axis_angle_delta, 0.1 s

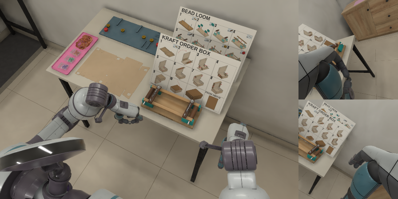R 545 -479 1126, 0 2 -100, 100 0 0, 119, tips 21 -14 152, 30 130 154, 6 130 155. L 561 -33 905, 0 1 -100, -54 84 1, 2, tips 25 -41 134, 27 -72 136, 9 -55 83. Base. Camera 99 -442 2068, 45 28 -85, 47 -88 -5

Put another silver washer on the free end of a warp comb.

right position: 0.0 0.0 0.0; thumb: 0.0 0.0 0.0; index: 0.0 0.0 0.0
left position: 4.8 -0.5 3.1; rotation: -0.15 0.05 -0.99 3.8; gripper: 0.0; thumb: 0.0 -0.3 -0.1; index: 0.0 0.3 -0.1; middle: 0.0 0.0 0.0
